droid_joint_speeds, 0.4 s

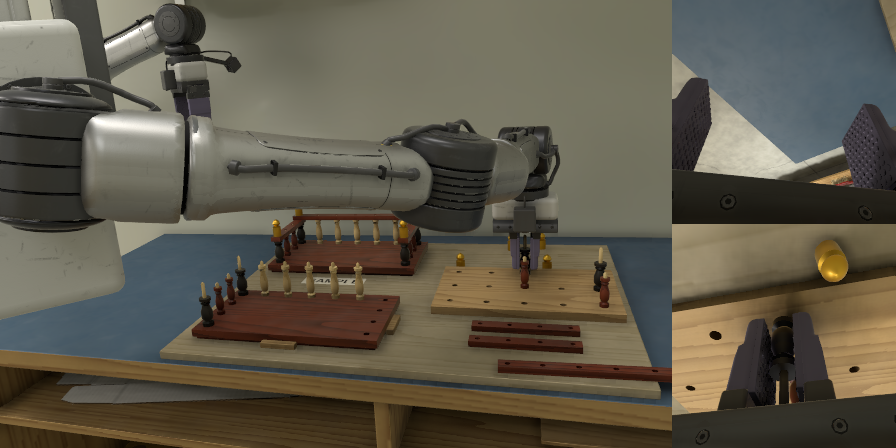R joints 78 10 -82 46 77 -87 -9, 688 -101 49, 0 0 -100, 71 -71 0, 16. L joints 153 85 -127 129 110 -106 46, 321 404 293, 0 0 -100, 0 -100 0, 94. Torso joints 262. Base. Camera 24 -777 379, 43 86 -26, 88 -46 -8

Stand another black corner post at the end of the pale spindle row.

[0.09, 0.09, 0.06, 0.22, 0.03, -0.15, 0.12, 1.00, 0.00, 0.00, 0.00, 0.00, 0.00, 0.00, 0.00, 0.00, 0.000, 0.000, 0.000, 0.000]
